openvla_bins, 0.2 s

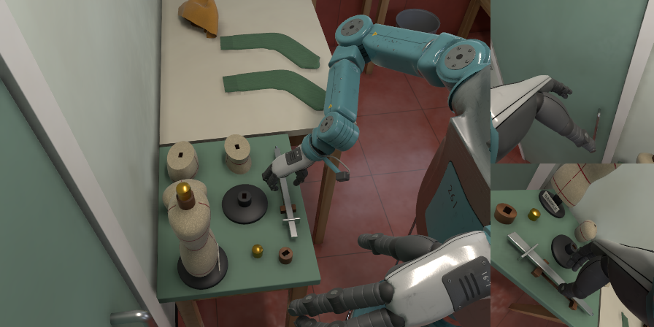R 102 49 1108, 2 48 88, -99 11 -3, 38, tips 15 20 125, 24 74 125, 6 73 125. L 91 109 432, -61 13 78, 66 -45 60, 96, tips 15 12 123, 21 -106 124, 4 -106 125. Base. Camera 967, -4 -62 -78

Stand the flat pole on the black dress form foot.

128 133 137 128 129 129 102 128 128 128 128 128 128 128 128 128 128 128 128 128 128 128 255 128 128 128 128 128 128 128 128 128 128 128 128
